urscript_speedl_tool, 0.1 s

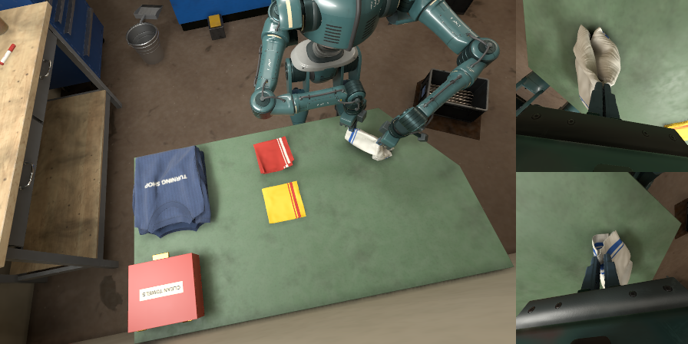R 303 928 567, 21 98 -5, 59 -9 80, 9. L 399 927 499, -10 98 18, -58 9 -81, 2. Base. Camera 1843, -7 92 38, 100 8 0

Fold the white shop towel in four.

speedl(in_tool([0.034, -0.115, 0.067, -0.08, 0.01, 0.02]), a=5) # right
rq_move(240) # right
speedl(in_tool([-0.009, 0.110, 0.072, 0.10, -0.02, -0.01]), a=5) # left
rq_move(255) # left
set_base([0.000, 0.000, 0.00])
